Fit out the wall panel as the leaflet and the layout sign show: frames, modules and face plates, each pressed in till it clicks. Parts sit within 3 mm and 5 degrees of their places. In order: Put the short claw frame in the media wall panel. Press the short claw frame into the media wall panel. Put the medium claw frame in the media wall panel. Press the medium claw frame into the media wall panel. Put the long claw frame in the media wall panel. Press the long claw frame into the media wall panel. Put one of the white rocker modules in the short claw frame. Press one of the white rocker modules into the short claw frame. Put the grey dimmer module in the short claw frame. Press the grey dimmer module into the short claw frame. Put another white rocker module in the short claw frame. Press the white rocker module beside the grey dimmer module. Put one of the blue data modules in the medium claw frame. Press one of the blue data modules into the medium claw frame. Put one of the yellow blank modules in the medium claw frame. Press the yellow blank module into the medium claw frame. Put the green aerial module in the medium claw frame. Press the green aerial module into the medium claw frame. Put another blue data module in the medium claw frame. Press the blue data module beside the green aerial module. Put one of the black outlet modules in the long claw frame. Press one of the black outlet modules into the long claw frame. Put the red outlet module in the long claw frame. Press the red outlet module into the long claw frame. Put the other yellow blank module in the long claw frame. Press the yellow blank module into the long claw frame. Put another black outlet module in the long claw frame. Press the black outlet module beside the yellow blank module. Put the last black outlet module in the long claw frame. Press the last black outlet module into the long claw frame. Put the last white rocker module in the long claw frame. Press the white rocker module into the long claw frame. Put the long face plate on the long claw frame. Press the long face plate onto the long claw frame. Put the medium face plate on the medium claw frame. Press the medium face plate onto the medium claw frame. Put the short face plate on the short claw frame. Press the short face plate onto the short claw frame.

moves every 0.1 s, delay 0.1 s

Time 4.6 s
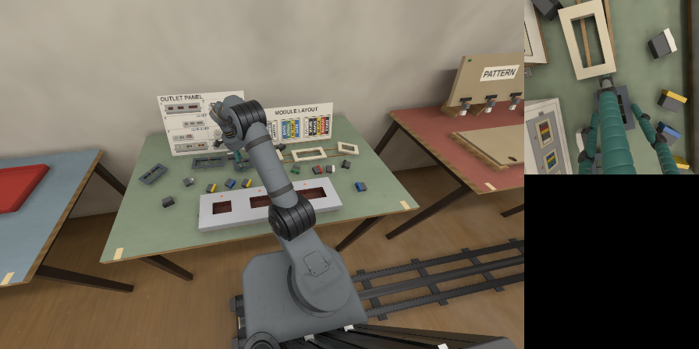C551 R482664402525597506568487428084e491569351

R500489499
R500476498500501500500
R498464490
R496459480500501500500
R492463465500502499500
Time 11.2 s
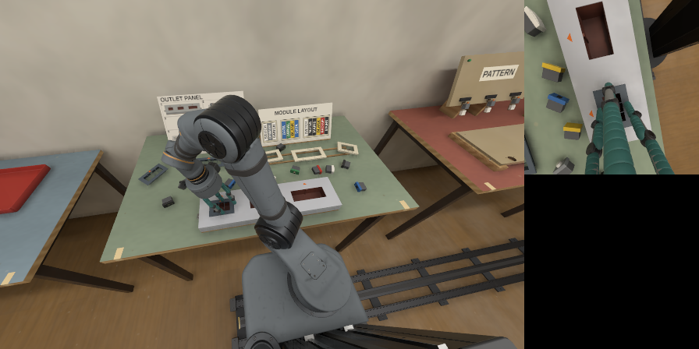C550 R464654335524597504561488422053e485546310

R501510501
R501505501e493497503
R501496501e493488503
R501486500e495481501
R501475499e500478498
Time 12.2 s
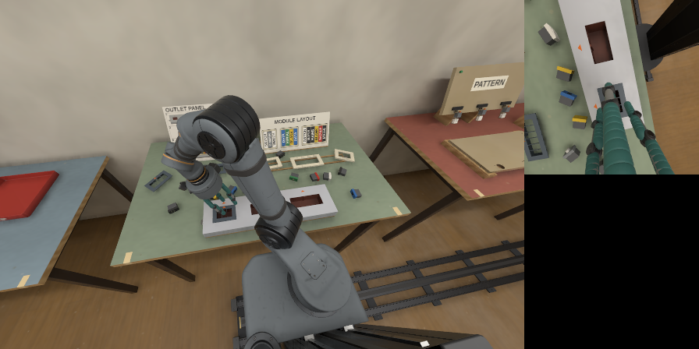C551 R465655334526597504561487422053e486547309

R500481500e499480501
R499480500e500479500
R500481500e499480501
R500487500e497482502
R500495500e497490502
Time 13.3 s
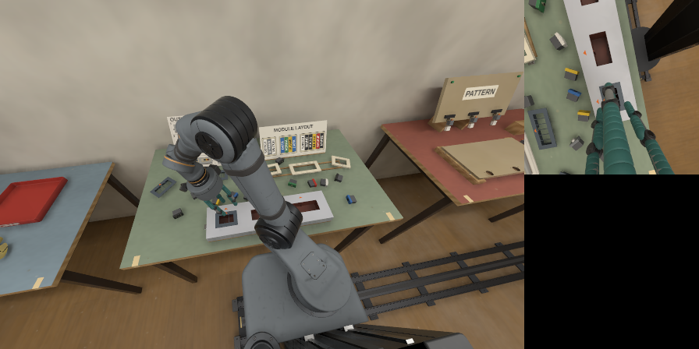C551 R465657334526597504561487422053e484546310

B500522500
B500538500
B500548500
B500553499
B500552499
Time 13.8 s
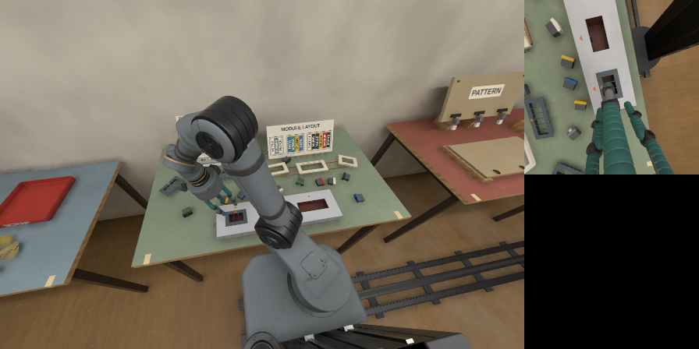C551 R465657334526597504561487422053e485546310

B500544500
B500530500
B500513500
hold
hold
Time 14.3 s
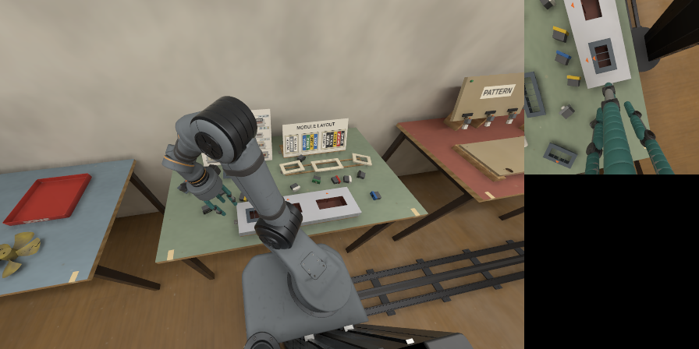C551 R465657335526596504561487422053e486546310

hold
hold
hold
hold
hold
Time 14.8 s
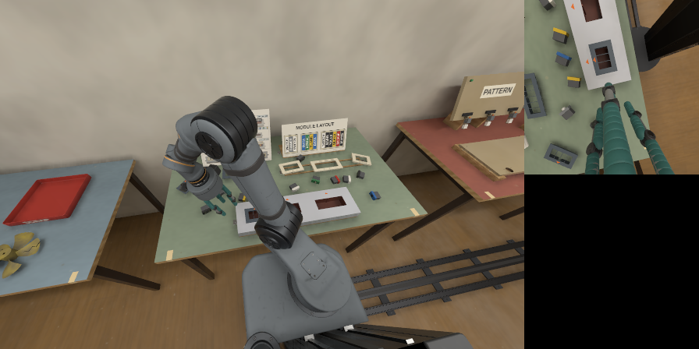C551 R465657334526596504561487422053e485546310

hold
R492500508500495500500
R484500517500489500500
R476501526499483501500
R470501533499478502540
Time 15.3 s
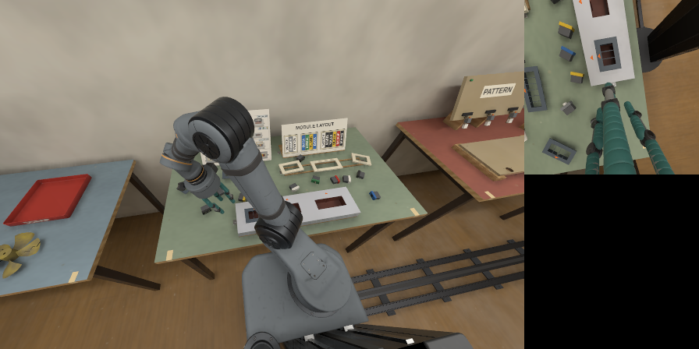C551 R461656338525597506567487427053e482548311

R468501535499474502540
R467501535499471503540
R465500535499469503540
R465500535499468503535
R465501534498467503500
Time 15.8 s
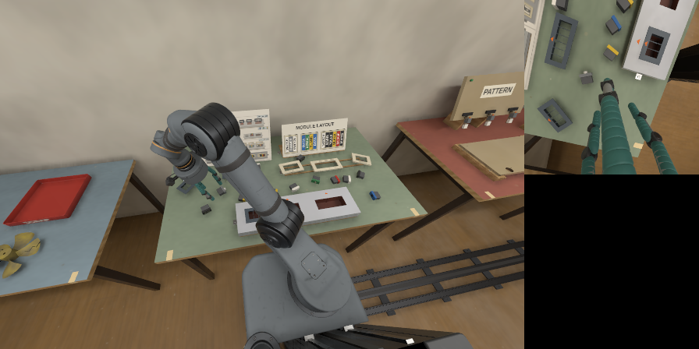C551 R444657357517598514594488468076e475555319

R465501532498467502500
R465501530499467502500
R463501529499467502500
R463502529501467501500
R463503528502467501500
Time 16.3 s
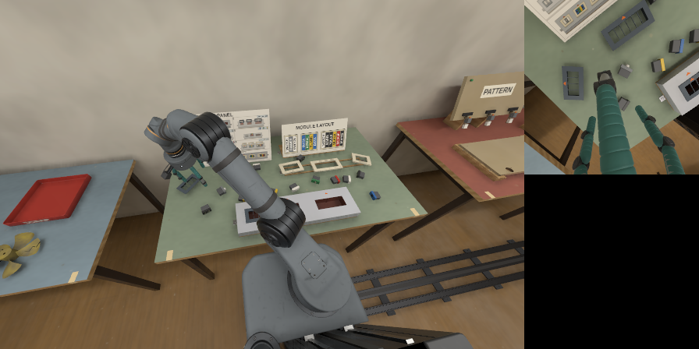C551 R425657374504599516595491530103e467566329

R464505526503467501500
R464508524505467502500
R464511523507468503500
R466514522507469504500
R469521519508470506500
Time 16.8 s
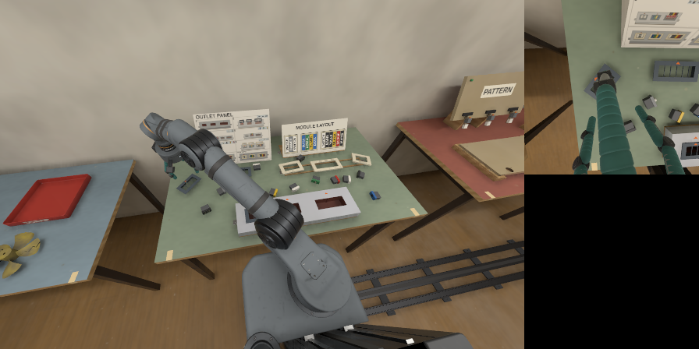C551 R406661388491597522560488579102e459583335

R472527516508471507500
R479530511507474508500
R486531506506478508500
R493528502504484507500
R497522500502490505500
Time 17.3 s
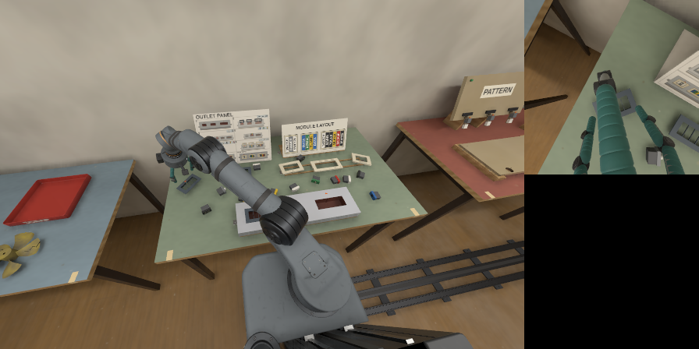C551 R394676395469592525516480597103e461592341

R498512499501495503500
hold
R500500499
hold
R501502500
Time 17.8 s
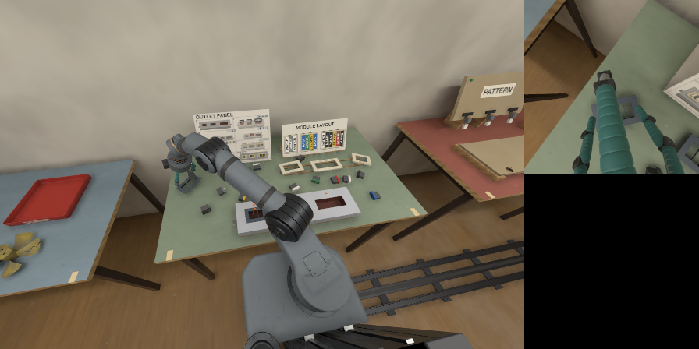C551 R393681396463590523508478597103e463594343

R501509500
R502516499
R502519500
R501518500
R501513500
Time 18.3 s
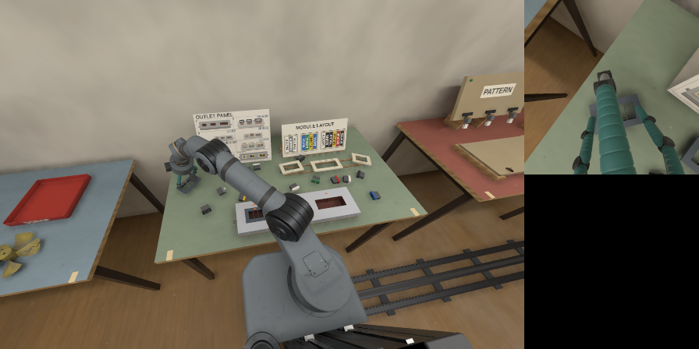C551 R394687395463590523508478597102e463597344

R501507499500499500500
R505505495499499498500
R509505490498500497500
R511505487497500496500
R513505486497500495500
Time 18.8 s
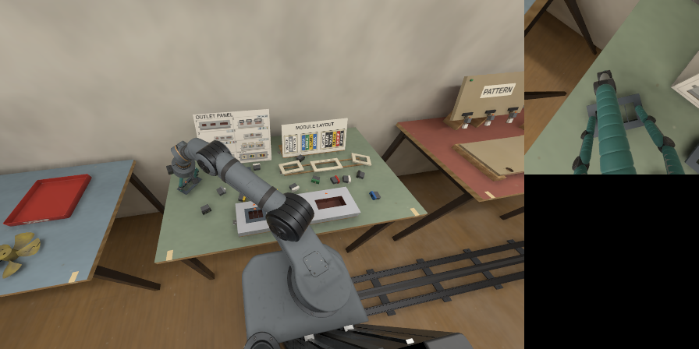C551 R395690394464591522507479597103e463598344

R512505486497500496500
R512505486497500496500
R513505486497500495500
R512505486497500495500
R512505486497500496500
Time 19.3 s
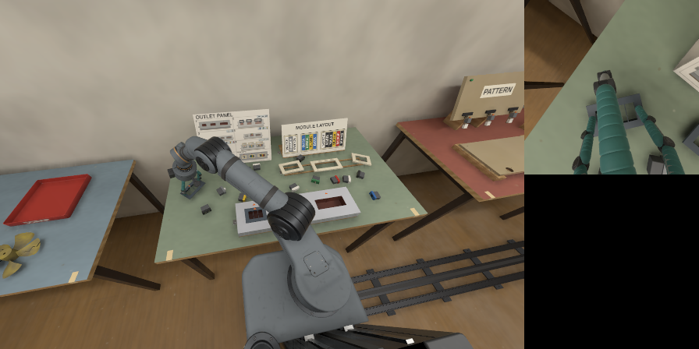C551 R401691387471594518505483598103e464593342

R513505486497501496500
R513505486497501496500
R512505486497500496500
R512505486497500496500
R511505487498500496500
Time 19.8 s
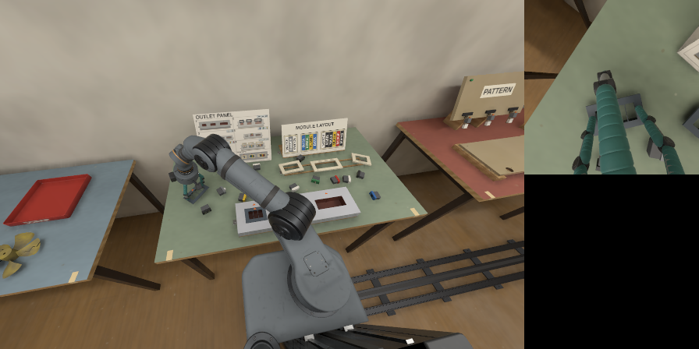C551 R407692380477596514505487599103e464589340

R507505491498500497500
R503503496
R501497499
R501491499500502500497
R501489500501508501500
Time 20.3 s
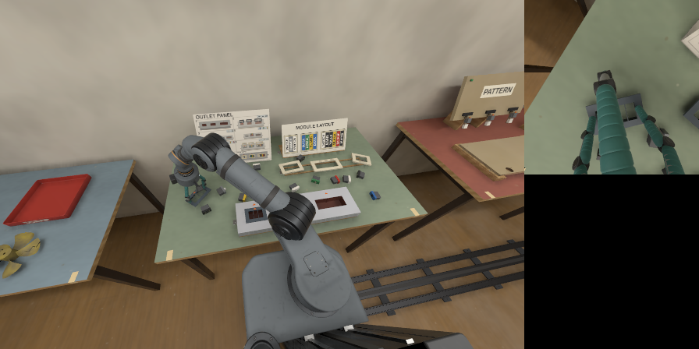C551 R410692376481598511504489599103e465587339

R503493501500517500500
R504496501500525500500
R505496502501531500500
R506494501501533500500
R507494500501534501500
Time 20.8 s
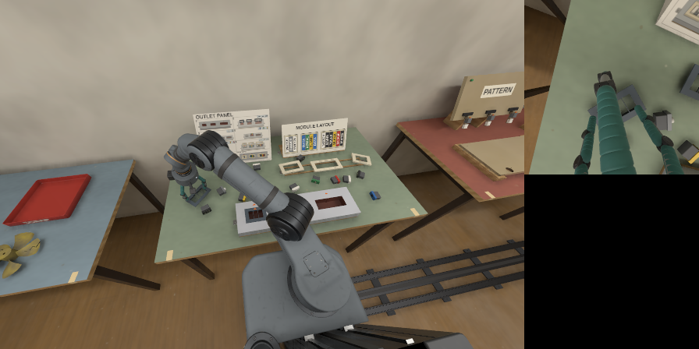C551 R412688377486597518539488591100e463583336

R507494500501535501500
R507495499501535500500
R507495498501535499500
R507495497501534500500
R508495497501533500500
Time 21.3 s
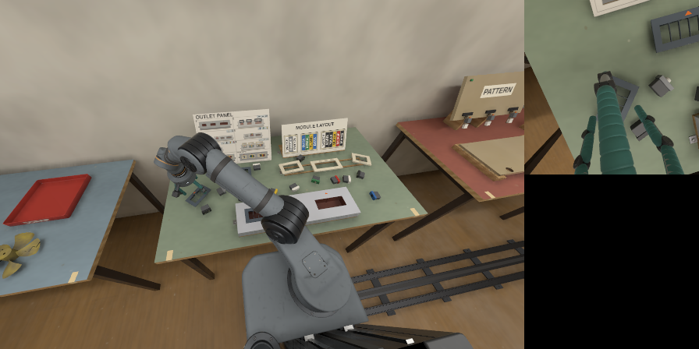C551 R416685376500597524587488549100e459582332

R508495496501532500500
R505496496501526499500
R503497496501519499500
R502499498501510500500
hold
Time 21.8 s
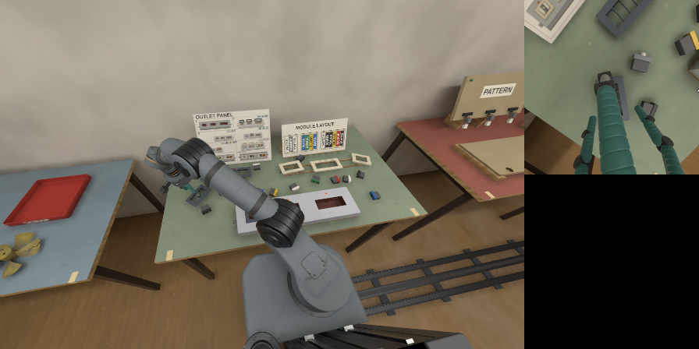C551 R419682374513597522599487498100e455585330

hold
hold
R500511502
R501522505
R503526507499499499500
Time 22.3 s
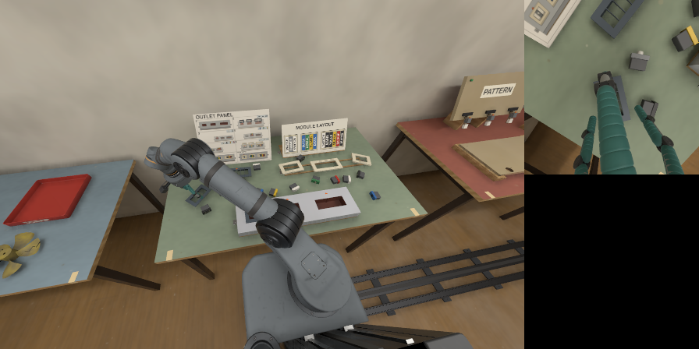C551 R419684375513597523599488495100e454586330

R503523506
R501514504
R500504501501500501500
hold
R500499500500500500480
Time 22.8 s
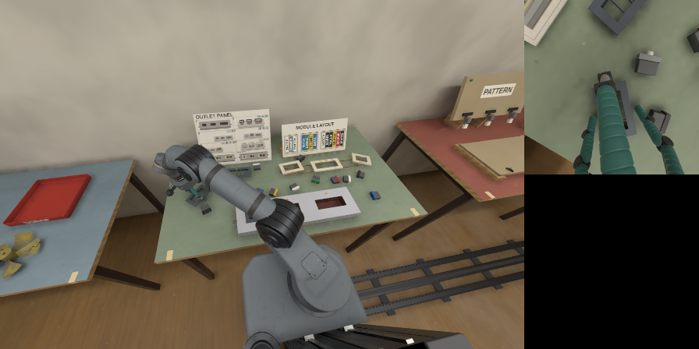C551 R420694377514597522599487496100e453593333

hold
hold
hold
hold
hold
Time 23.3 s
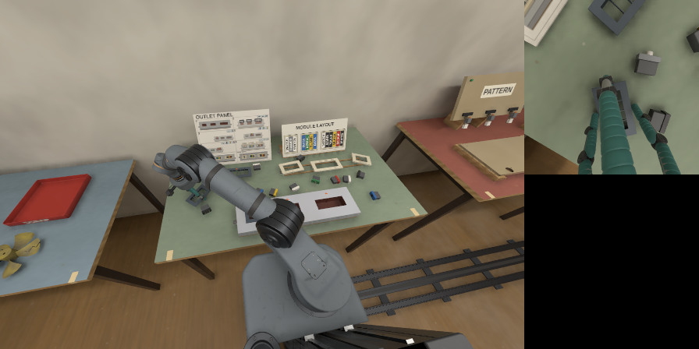C551 R420693377514597522599487496085e453593333

hold
R500500500500500500494
hold
hold
hold
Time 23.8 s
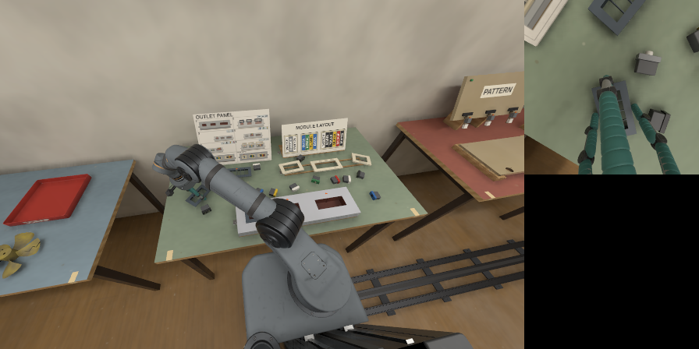C551 R420693377514597522599487496084e453593333

hold
R500487500
R503472499500502500500
R516460496500505500500
R530457493500508500500
R545465490499510500500
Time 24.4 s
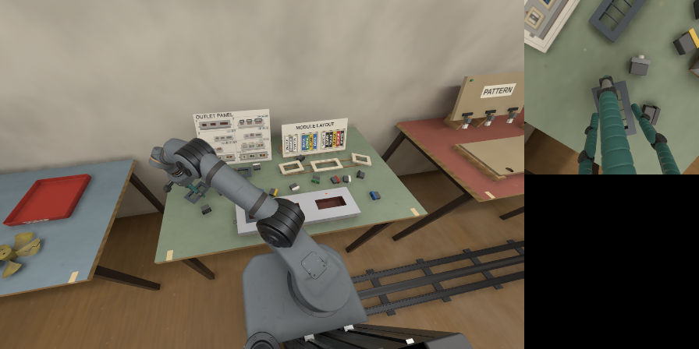C551 R423683376514597522599488493084e457584332

R556477488499511499500
R563488486499513499500e541467499
R563496485499514499500
R564499485499514499500
R564500484499514499500
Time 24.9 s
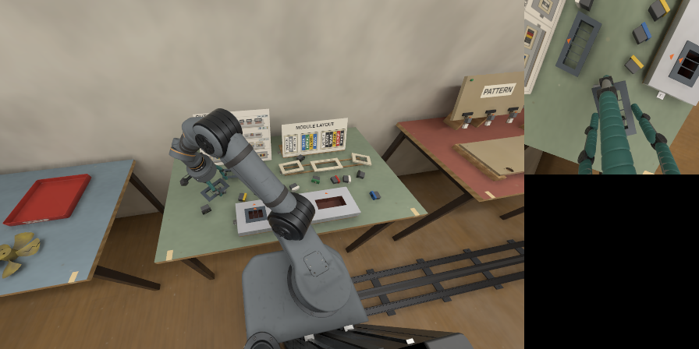C551 R452671369517597519595489472084e477562330

R564501484499514499500
R564501485499515499500
R564500485499515499500
R563500484499514499500
R562500484499514499500
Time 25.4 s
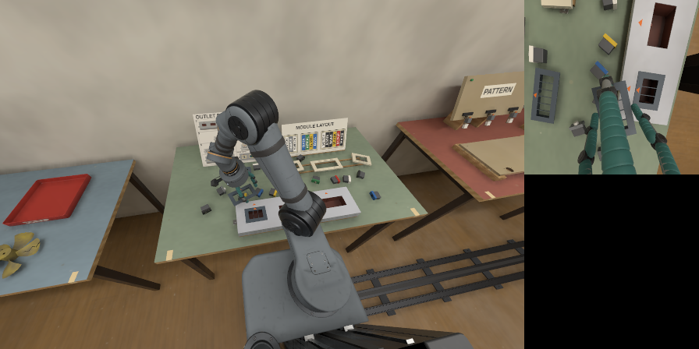C551 R486671360522597513584488448084e497552328

R562500484499514499500
R562500485499512499500e543493499
R562500485499511499500e549496497
R560500485499511500500e549496494
R555501486500509500500e544498492
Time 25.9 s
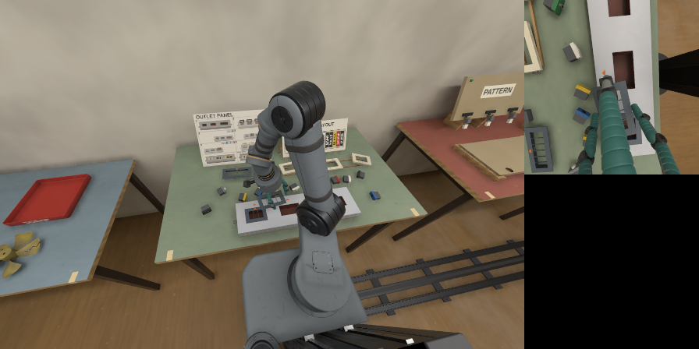C551 R520671351525597507569487429084e520547327

R540503490500506500500e532501495
R525504494499504499500e518502499
R512503497499502499500e508503500
hold
R500500500
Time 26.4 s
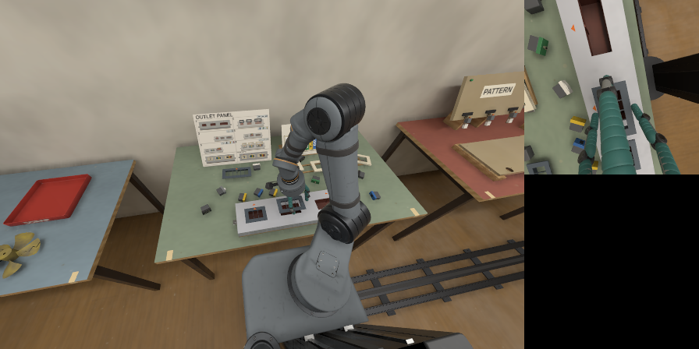C551 R539673346525597504562487422084e535547324

hold
hold
hold
R500506500497500498500
R501512501493500495500e487513519
R500515502494500495500e487517518
